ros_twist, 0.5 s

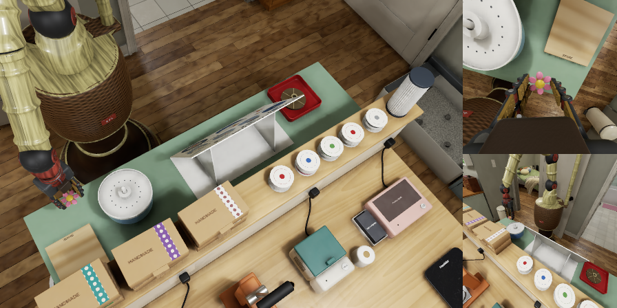R 423 -269 899, 2 -1 -100, 24 -97 1, 48. Base. Camera 1018 -250 2114, -29 35 -89, 65 75 8

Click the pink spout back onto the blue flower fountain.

twist: {linear: {x: 0.066, y: 0.106, z: 0.137}, angular: {x: 0.01, y: 0.00, z: 0.02}}
gripper: {position: 0.036}
cmd_vel: {linear: {x: 0.000, y: 0.000}, angular: {z: 0.000}}
